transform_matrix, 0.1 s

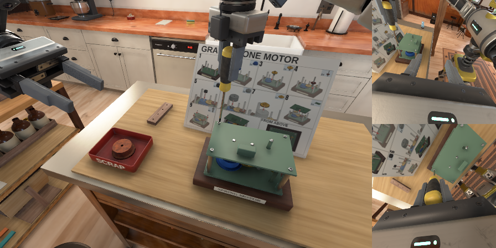R 508 53 292, 3 -3 -100, -70 -71 0, 29. L 303 266 314, -1 -94 -35, -100 1 0, 59. Base. Head 18 41. Camera 120 26 461, 72 24 -66, 31 -95 0
right matrix: 0.712 -0.702 0.028 0.508 -0.702 -0.712 -0.025 0.053 0.038 -0.002 -0.999 0.292; gripper: 0.029
left matrix: -0.003 -1.000 -0.006 0.303 -0.354 0.007 -0.935 0.266 0.935 0.000 -0.354 0.314; gripper: 0.059
base: 0.000 0.000 0.000
head: 0.318 0.715

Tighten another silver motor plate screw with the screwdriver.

right matrix: 0.960 -0.277 0.036 0.508 -0.277 -0.961 -0.009 0.054 0.038 -0.002 -0.999 0.291; gripper: 0.019
